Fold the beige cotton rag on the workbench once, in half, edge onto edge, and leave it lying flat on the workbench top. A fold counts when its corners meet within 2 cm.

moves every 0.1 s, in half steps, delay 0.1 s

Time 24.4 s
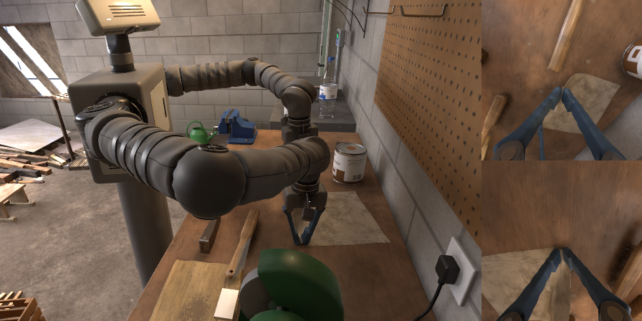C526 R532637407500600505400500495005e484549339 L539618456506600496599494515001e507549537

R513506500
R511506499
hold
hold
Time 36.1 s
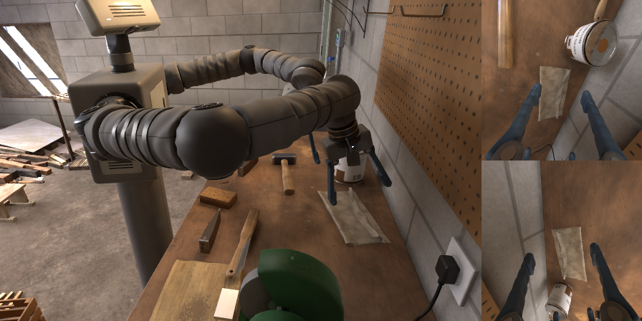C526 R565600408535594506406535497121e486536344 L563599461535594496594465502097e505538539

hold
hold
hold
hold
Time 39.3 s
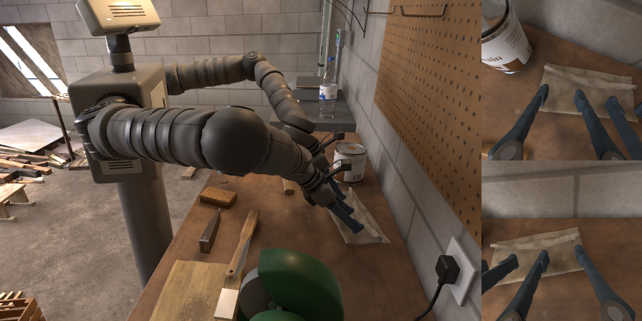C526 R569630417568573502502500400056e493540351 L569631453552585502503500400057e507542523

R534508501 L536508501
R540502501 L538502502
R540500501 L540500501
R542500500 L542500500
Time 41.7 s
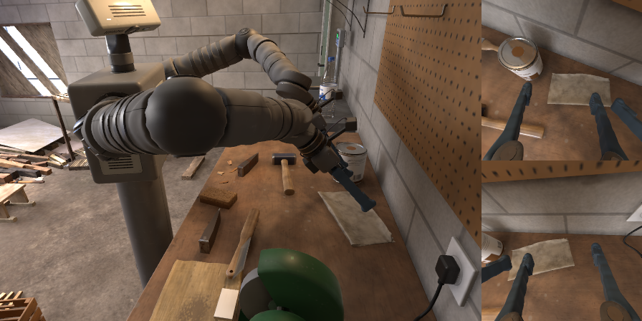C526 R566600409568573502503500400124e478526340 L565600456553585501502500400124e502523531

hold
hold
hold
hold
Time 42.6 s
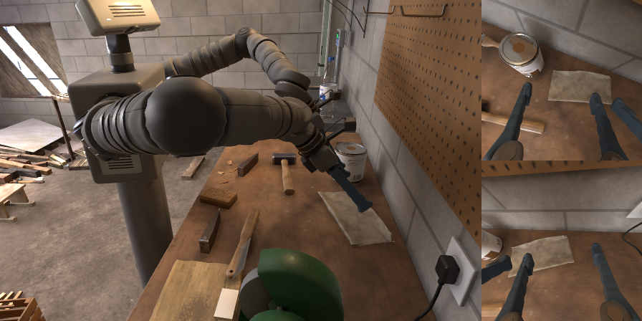C526 R565602409565576502503500400122e480526341 L564602456551586502503500400124e502524530

R552594521498500538460 L548592495499496516460
R547590520499502540500 L544588494499496516471
R540584519500502542490 L539584497500496518481
R539582517500500538500 L539582497499498516500
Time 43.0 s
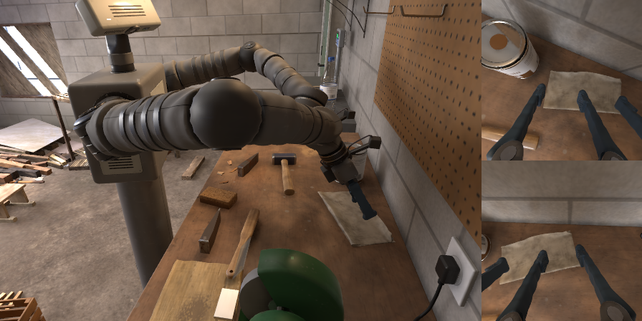C526 R574616413549587501502499400060e491530352 L571616455543590502505500400061e505535525

R537580513500500533500 L538580500498498514500
R536572510500500522500 L535572499
R534562506 L536562501
R536540505500500504500 L536540501
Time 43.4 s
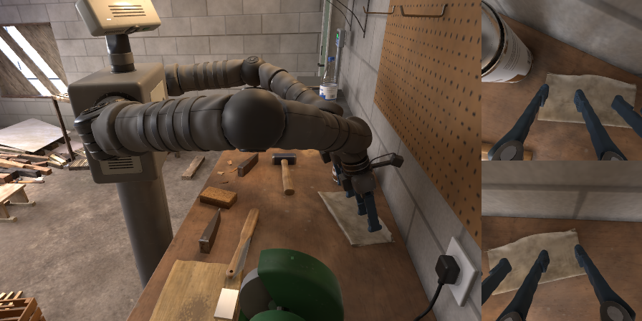C526 R580629415531595500502500400056e501537363 L577629455535594502507500400056e507546518

R538522504 L538522502500500500500
R541510502 L540508501
R540504501 L541504502
R540502501 L541502502
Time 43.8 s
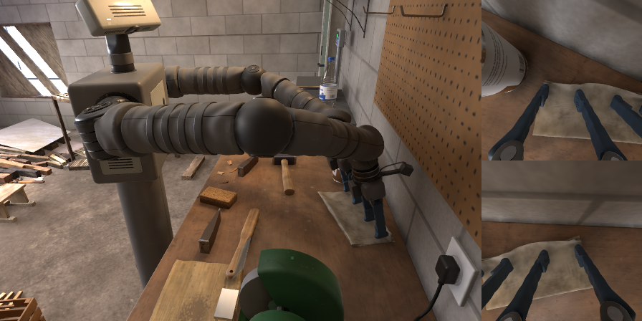C526 R585634416529596500502500400056e504541369 L583634455534594502507500400056e506552513

R537502502 L538502502
R526506503 L527506500
R516508501 L516508501
hold
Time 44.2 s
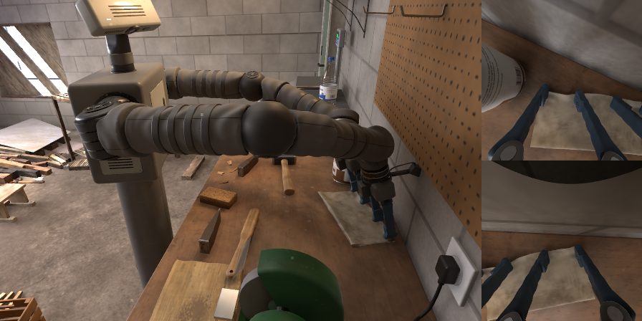C526 R591635416529596500502500400056e506544373 L589634455534594502507500400056e505556507

L503506501
L500500500
R499494498 L500494500
R498478496 L498476501
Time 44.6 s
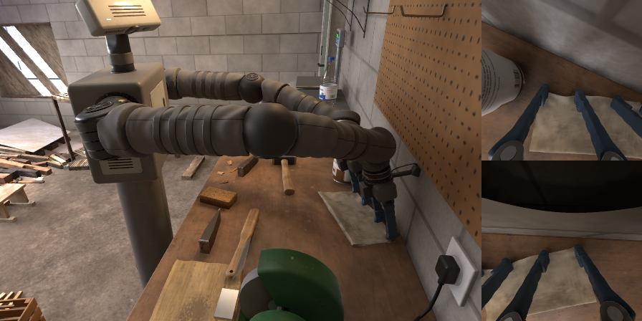C526 R592635416529596500502500400056e507545373 L590635455534594502507500400056e505557506

R495458494 L496458502
R487432491 L486432502
R476412487500500500506 L474414501500500500506
R458400482 L456400501
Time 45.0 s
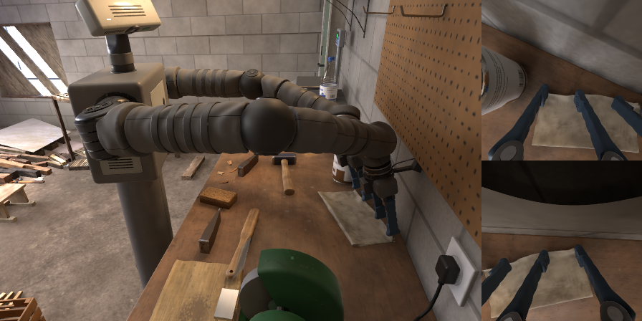C526 R591630415530595500502500400056e506541372 L589630455534594502507500400056e505553508

R441396479500500500536 L439396503500500500536
R425400478 L423398501e495412564
R414404477501500502538 L412404502501500502540
R406414476 L405414501501500502540
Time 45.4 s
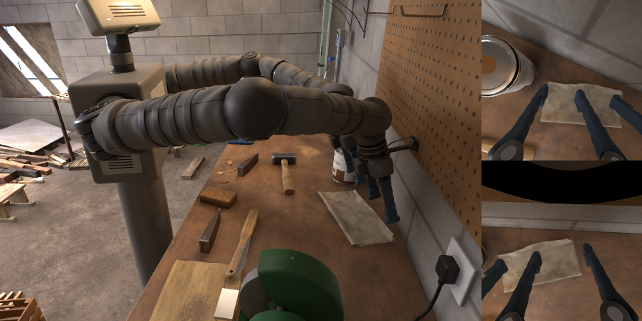C526 R585616413530595500502500400090e499531364 L583616455535594502507500400058e506539517

R406426476501500502516 L405424501501500502530
R415442481 L414440501
R430456485 L429454501
R454472491 L453472500
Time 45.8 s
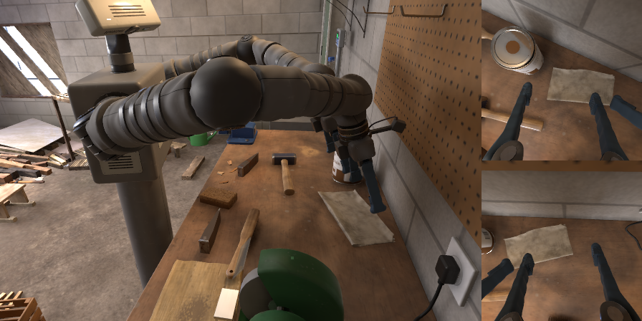C526 R570602409530595501502500400124e489522353 L567602456535594502507500400124e503527526

R475486494
hold
hold
hold
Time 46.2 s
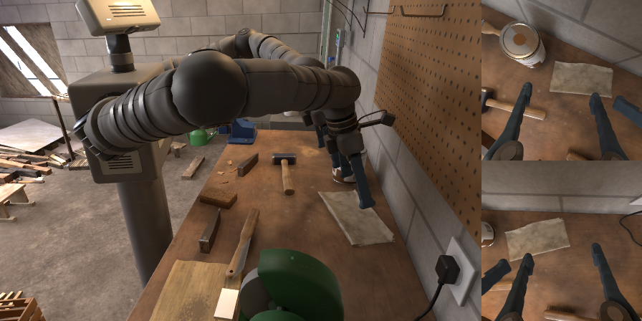C526 R564598407530595501502500400124e485520350 L561598456535594503507500400124e502523528

hold
L500500500
hold
hold
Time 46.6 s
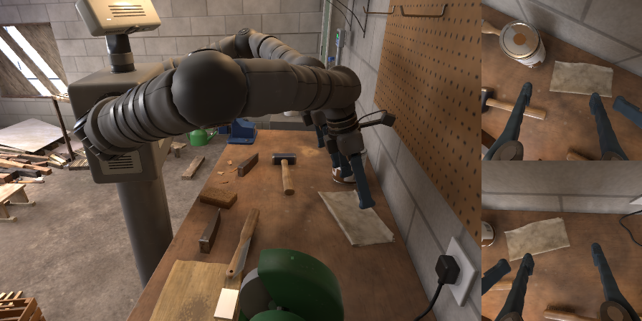C526 R564598407530595501502500400124e485520350 L561598456534594503507500400124e502523528

hold
hold
hold
hold
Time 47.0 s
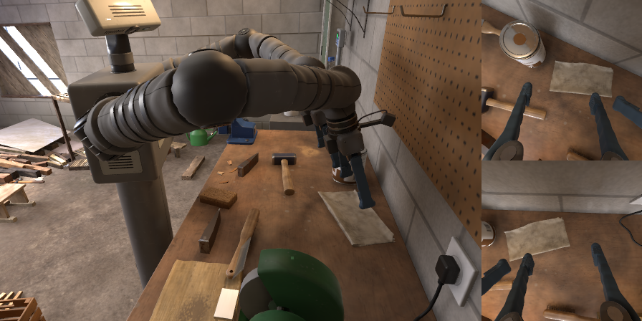C526 R564598407530596501502500400124e485520350 L561598456534594503507500400124e502523528

done
